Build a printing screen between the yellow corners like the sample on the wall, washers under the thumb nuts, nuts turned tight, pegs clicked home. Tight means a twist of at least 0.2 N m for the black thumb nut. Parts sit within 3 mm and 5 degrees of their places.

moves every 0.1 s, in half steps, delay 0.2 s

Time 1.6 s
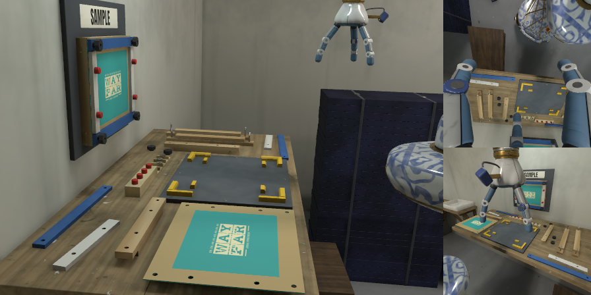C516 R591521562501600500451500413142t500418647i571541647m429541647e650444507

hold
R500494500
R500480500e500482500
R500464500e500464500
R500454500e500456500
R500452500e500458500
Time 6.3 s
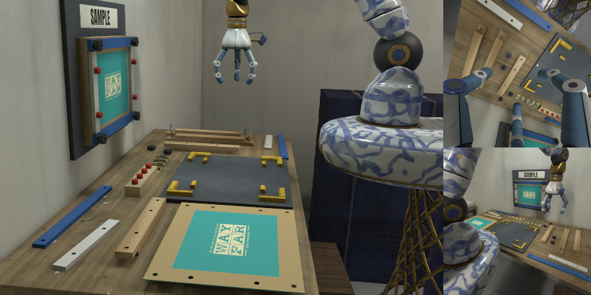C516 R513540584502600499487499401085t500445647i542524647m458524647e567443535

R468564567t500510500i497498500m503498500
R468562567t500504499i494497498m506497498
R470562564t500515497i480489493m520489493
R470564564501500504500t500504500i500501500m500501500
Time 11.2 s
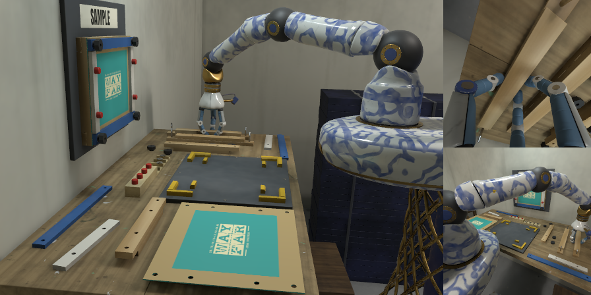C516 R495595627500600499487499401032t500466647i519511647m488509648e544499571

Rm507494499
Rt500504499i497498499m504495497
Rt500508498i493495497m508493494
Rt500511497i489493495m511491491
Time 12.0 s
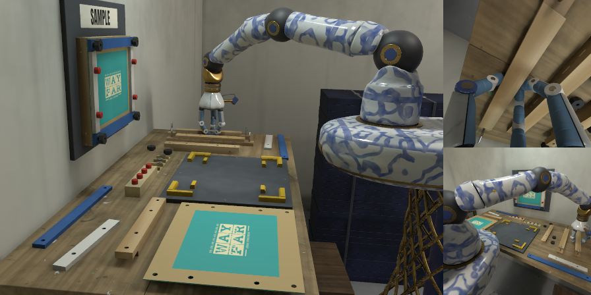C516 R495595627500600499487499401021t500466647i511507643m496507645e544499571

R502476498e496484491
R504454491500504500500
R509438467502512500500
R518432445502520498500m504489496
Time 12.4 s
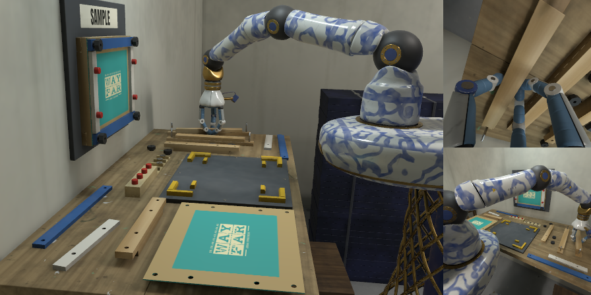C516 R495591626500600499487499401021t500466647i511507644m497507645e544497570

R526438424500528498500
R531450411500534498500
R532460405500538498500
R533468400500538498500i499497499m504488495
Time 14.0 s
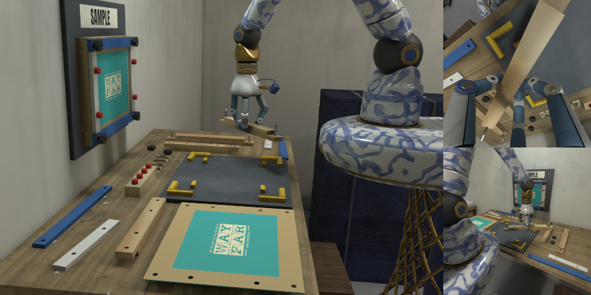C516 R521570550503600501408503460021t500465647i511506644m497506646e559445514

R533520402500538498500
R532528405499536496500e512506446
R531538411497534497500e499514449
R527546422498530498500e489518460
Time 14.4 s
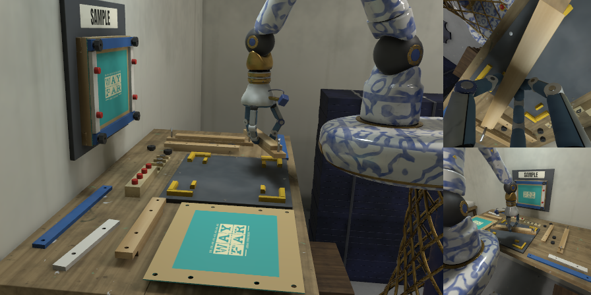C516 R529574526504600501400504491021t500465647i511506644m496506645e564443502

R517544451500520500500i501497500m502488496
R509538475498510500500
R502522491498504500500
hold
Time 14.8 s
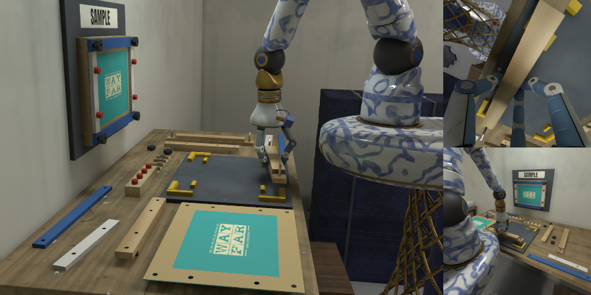C516 R534584512505600500401505510021t500465647i512506644m496506645e562447493

hold
hold
hold
hold
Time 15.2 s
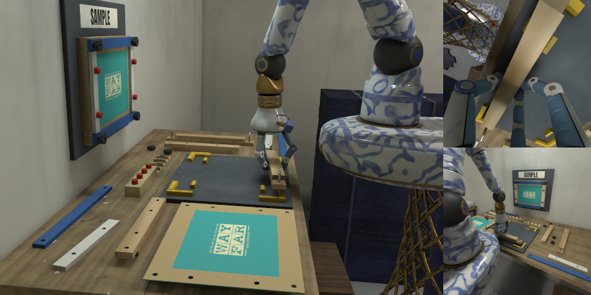C516 R534585511505600500401505512021t500465647i512506644m496506645e560449493

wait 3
R498502502502504498500
R495502505506508499500
R493502506506510499500
R495502507506508499500
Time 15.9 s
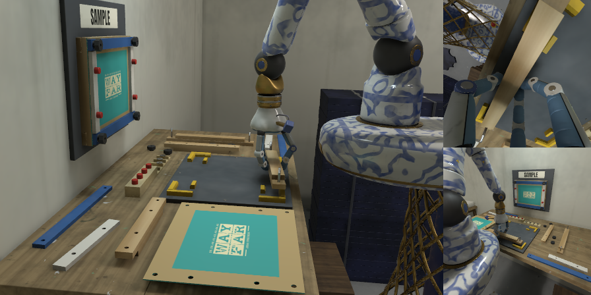C516 R534586512506600500401506513021t500465647i512506644m496506645e560449493

hold
hold
hold
Ri502497500m502489496
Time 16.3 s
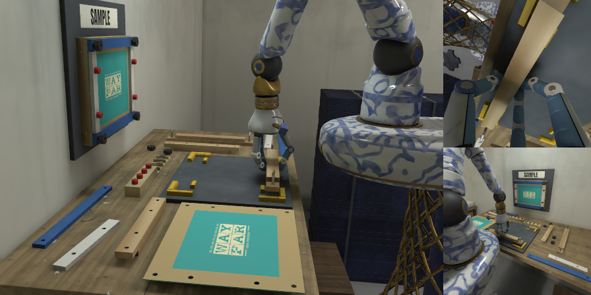C516 R532586513507600503402506518021t500465647i512506644m496506645e559451490

hold
hold
hold
R500498500500502500500
hold
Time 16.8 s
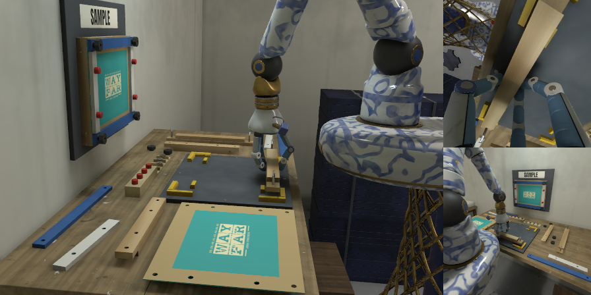C516 R532586513507600503402506518021t500465647i512506644m496506645e559451490

R500500500
hold
hold
R500504500
R500512500
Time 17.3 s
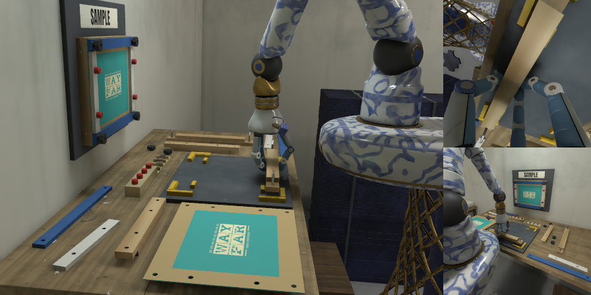C516 R532586513507600503402506519021t500465647i512506644m496506645e559451490

R500516500
R500516500
R500514502
R500514500
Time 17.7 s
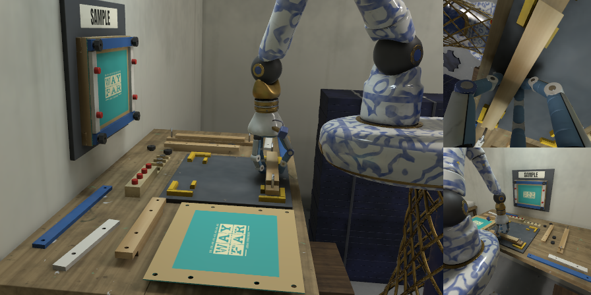C516 R532588513507600503402506519021t500465647i512506644m496506645e557452490

hold
hold
hold
R500504500t500506499i500498500m501496499
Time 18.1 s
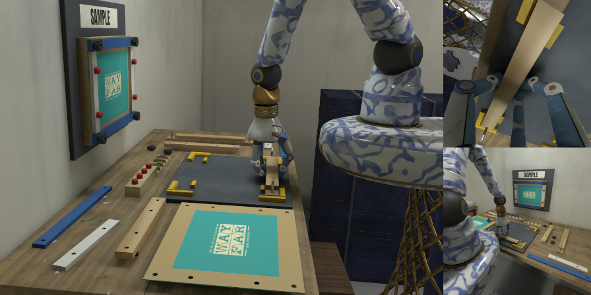C516 R532591513507600504402506519021t500465647i512506644m497506645e555454491

Rt500499500i500499500m500499500
R500504500i501501500m499500500
Rt500499500i502501500m498501500
Rt500499500i503501500m497501500
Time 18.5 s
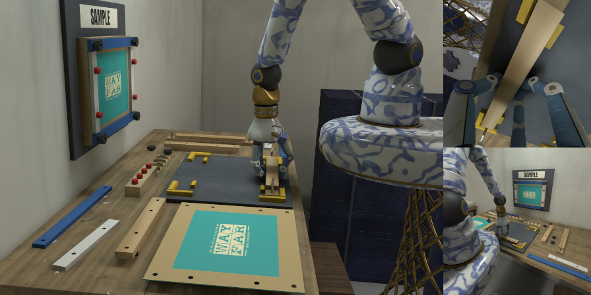C516 R532592513507600503402506519023t500463647i512506644m497507645e554454491

Rt500498500i503501500m496501500
Rt500491500i513508502m485506501
Ri515510502m479509501
Rt500495500i513509502m477510501
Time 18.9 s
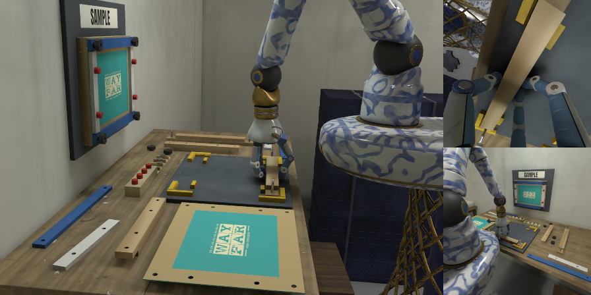C516 R532592513507600503402506519028t500461647i515507644m494508645e554454491

Rt500501500i512508502
R500498500t500501500i512507502m490504501
R500482500t500502499i512507501
R499468504500502498500t500503499i510506501
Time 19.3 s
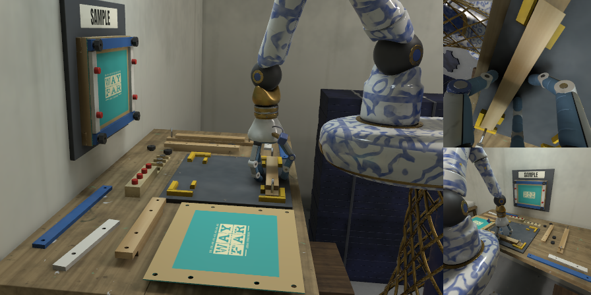C516 R533592513506600503402506519056t500455647i526515645m472517646e554454491

R492464520500510500500t500504500i501501500m499500500
R483468543500518500500t500505500i497498500
R473476572498530500500i495497500
R464480592498540502500e475510532
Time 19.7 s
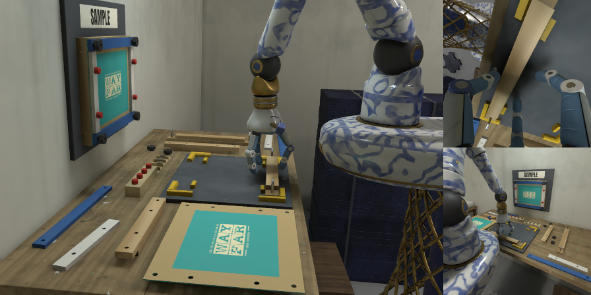C516 R531585516507600503403506524065t500459647i537521647m467519647e558451491

R460484604500544502500e466518532
R460488604502546502500
R460492604502546502500
R461496605501544504500
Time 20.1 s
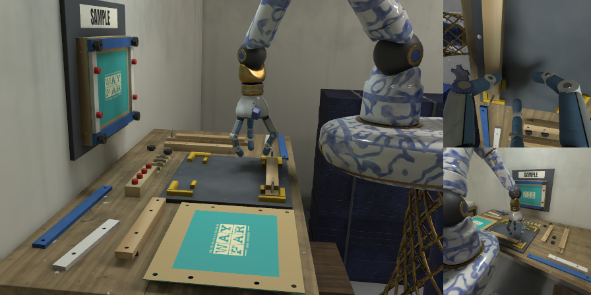C516 R524581536506600500415505552060t500462646i533519647m467519647e553453498

R461496605501544504500
R461496605500546502500e457542545
R460498604502546502500e459548544
R460500604503544503500e463548552
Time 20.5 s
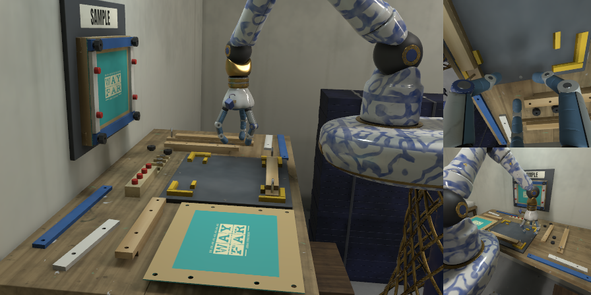C516 R515580559504600499437504578060t500462646i533519647m467519647e544459508

R462502603503544503500e466550557
R460504604503544503500e469554561
R460504604503546503500e474558565
R460506604503546503500e479562570
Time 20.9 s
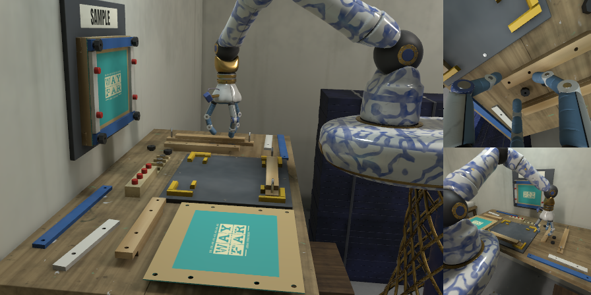C516 R507580582503600499467502594060t500462646i533519647m467519647e535470520

R461510599503544503500e486566573
R464514592503540503500
R471518570503530503500
R482518545502520502500
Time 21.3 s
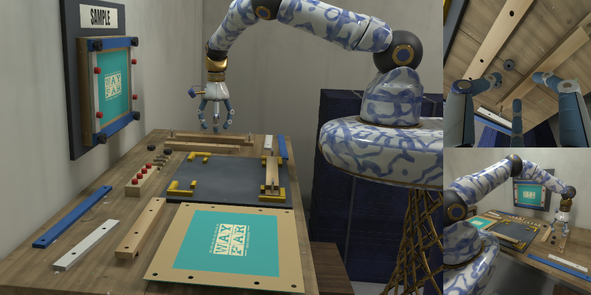C516 R498582604502600499501501600060t500462646i533519647m467519647e531485535

R490510521500510502500
R497504507
hold
hold
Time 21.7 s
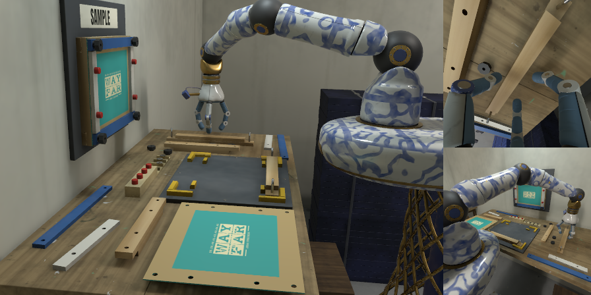C516 R495585613502600499514500599060t500462646i533519647m467519647e531494546

hold
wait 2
R498510500502500500500
R498522500
R500528500
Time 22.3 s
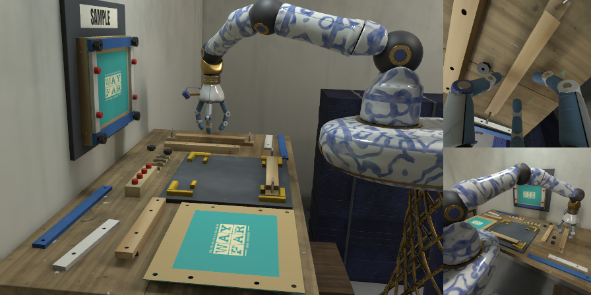C516 R495586613501600500514500599060t500462646i533519647m467519647e531494546

R502526500
R500520500
R500516500
R500510500
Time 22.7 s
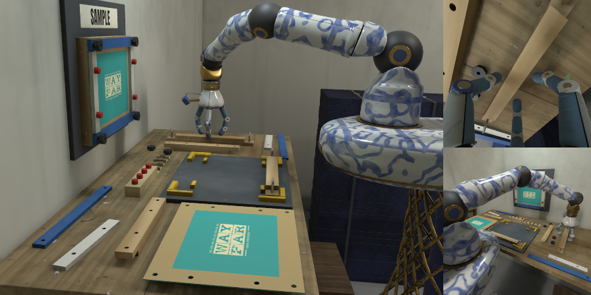C516 R495591613501600500514499599060t500462646i533519647m467519647e530497546

R500504500
hold
hold
R500502500t500502500i497499500m503498500
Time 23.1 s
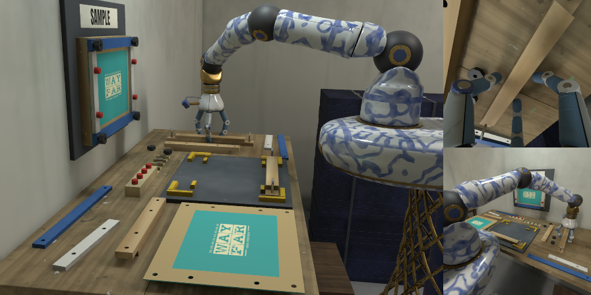C516 R495593613501600501514499599060t500462646i533519647m467519647e530498547

R500504500t500505500i495498500m505497500
Ri495497500
Rt500505500i496497500m505497500
Rt500505500i496497500m505497500
Rt500505500i496497500m505497500
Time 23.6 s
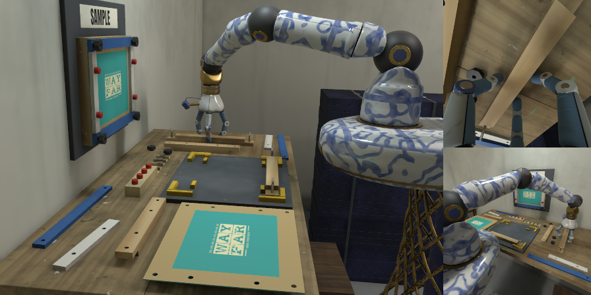C516 R495594613501600501514499599052t500466646i529517647m471517647e530499547

R500500500t500502500i495498500m505497500
Rt500499500i495498500m505497500
Ri495497500m500500499
Ri495497500
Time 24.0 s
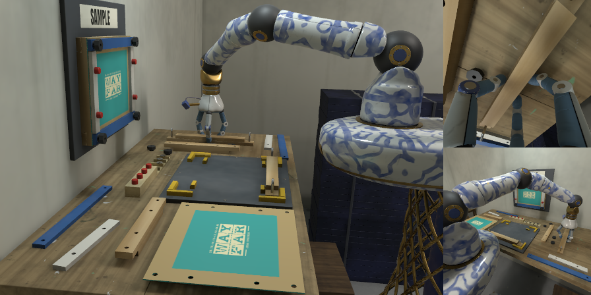C516 R495594613501600501514499599042t500470647i525514647m476514647e530499547

Ri495497500
Ri495496499m499500500
Ri495496499
Ri495496499
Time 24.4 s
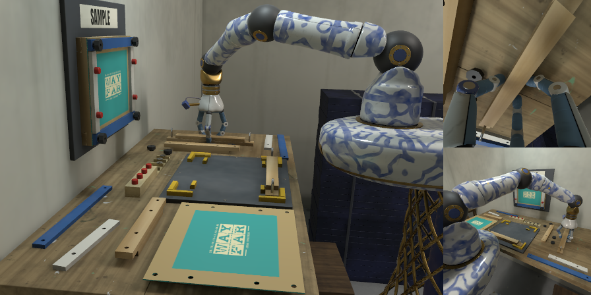C516 R495594613501600501514499599039t500468647i520513647m477514646e530499547

Ri499498499
Rt500505499i496496498m504498499
Rt500509498i492494496m509495497
Rt500511497i489492495m511494496
Rm508495497
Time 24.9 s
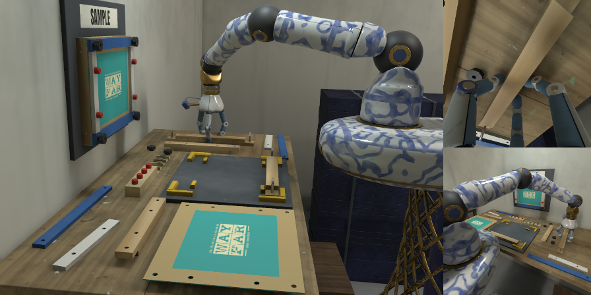C516 R495594613501600501514499599037t500468647i517511647m477513646e530499547

Rt500511496i492491495m505495498
Ri494491496m502495499
R500496498t500510497i495490496
R499480494500498500500
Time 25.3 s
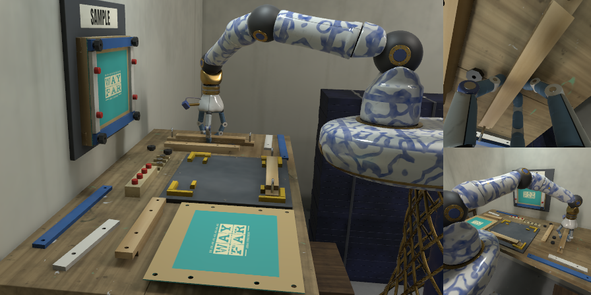C516 R495594613501600501514499599028t500469647i512511646m484511644e530499547

R499464486500492500500
R497456460500478500500i496489496m501495498
R490456430500466500500e496448437
R487464407498456500500e496450427
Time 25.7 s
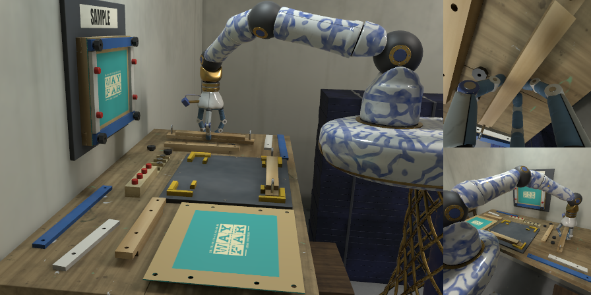C516 R495590611501600501511499599028t500469647i512510646m484511645e530495545

R487474398498450498500t500511496i497489496m500496499
R487480398498450498500
R487486396498450498500
R487490396498448498500
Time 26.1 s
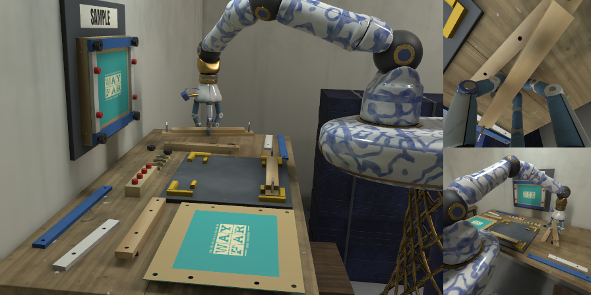C516 R492583593500600500480500598028t500469647i512510646m484510644e530484530

R485492397498448498500e511474440
R485494397497450497500t500512496i498490497m499496500
R487496396499450496500
R487498396500450498500
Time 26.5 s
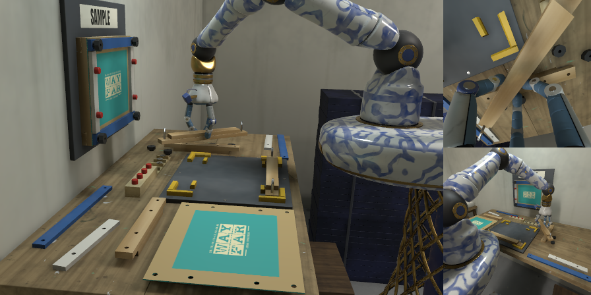C516 R489580571501600499444501583028t500468647i512509645m483510644e532476516

R487500396498450498500
R487504396498450498500
R485506399498450498500m499495499e512498452
R487510400497450497500
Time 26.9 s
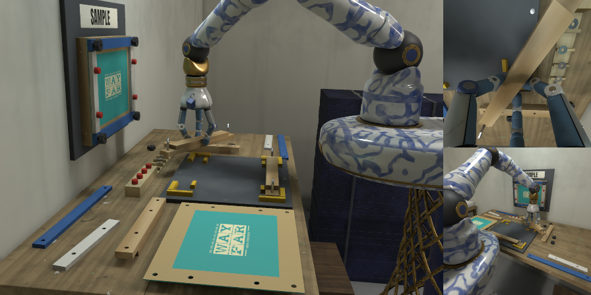C516 R485580548503600500417503556029t500468647i512509646m483510645e536471505

R489516406500454498500
R490520430500466500500
R494520456498478498500
R497514480498490498500
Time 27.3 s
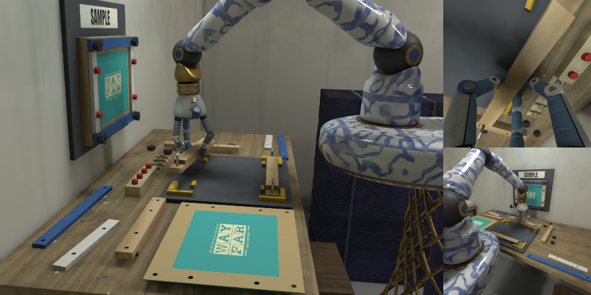C516 R482583526505600500402504521029t500468647i512509645m483509644e538472495

hold
hold
hold
hold
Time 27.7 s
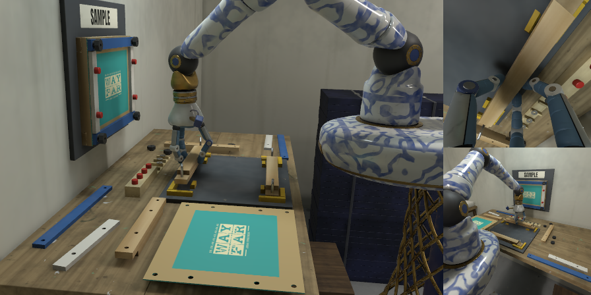C516 R482586520506600500401505511029t500468647i512509645m483509644e537474493

R500498500
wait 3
R500502498502498502500
R498506498
R498512498
R500516498502498502500
